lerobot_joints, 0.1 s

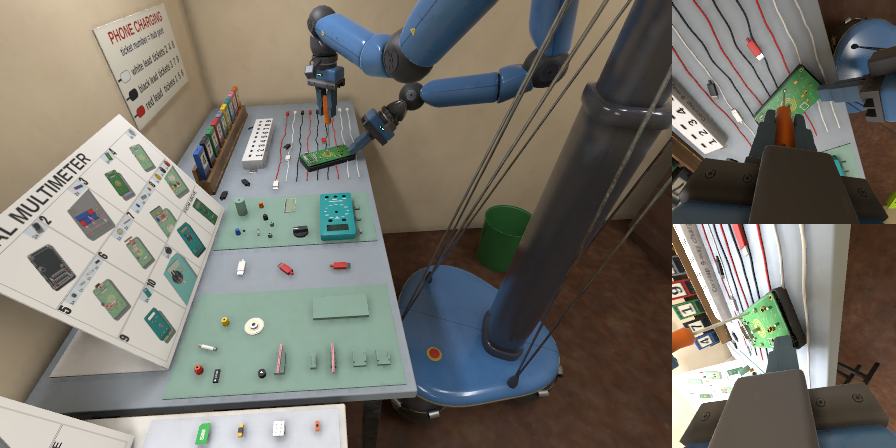R joints -7 -19 100 25 -36 56, 450 -113 31, 68 34 -66, -59 -29 -76, 0. L joints -37 36 64 -1 -100 -66, 530 -115 139, 1 1 -100, -97 22 0, 23. Torso joints 757. Base. Camera 153 751 509, 30 -70 -65, -93 -36 -4
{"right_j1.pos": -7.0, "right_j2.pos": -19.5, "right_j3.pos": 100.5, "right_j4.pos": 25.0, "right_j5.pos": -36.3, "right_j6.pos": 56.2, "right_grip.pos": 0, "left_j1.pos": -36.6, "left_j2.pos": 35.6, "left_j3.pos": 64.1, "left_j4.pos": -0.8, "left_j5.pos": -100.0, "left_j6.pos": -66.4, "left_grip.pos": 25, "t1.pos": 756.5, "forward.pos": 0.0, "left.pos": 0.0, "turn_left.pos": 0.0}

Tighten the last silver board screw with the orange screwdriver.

{"right_j1.pos": -7.1, "right_j2.pos": -19.1, "right_j3.pos": 99.4, "right_j4.pos": 24.6, "right_j5.pos": -36.8, "right_j6.pos": 56.5, "right_grip.pos": 0, "left_j1.pos": -36.3, "left_j2.pos": 36.3, "left_j3.pos": 62.9, "left_j4.pos": -0.2, "left_j5.pos": -100.1, "left_j6.pos": -38.6, "left_grip.pos": 0, "t1.pos": 756.0, "forward.pos": -0.1, "left.pos": -0.1, "turn_left.pos": 0.0}
